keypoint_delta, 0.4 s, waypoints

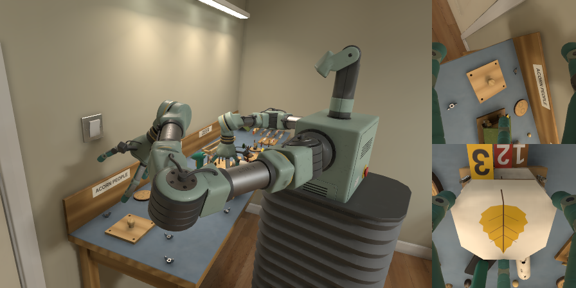R 66 511 1126, 0 100 0, -80 0 -60, 127, tips 0 -72 148, 61 35 148, -63 36 148. L -244 347 711, -61 79 7, -78 -62 10, 142, tips 0 82 147, 71 -41 147, -71 -41 147. Base. Camera 597, 2 31 95, 100 -5 0

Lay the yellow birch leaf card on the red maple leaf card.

R500501500488501492511500509t498509501i487495502m515491503 L501501500499498499499499503 B500500500
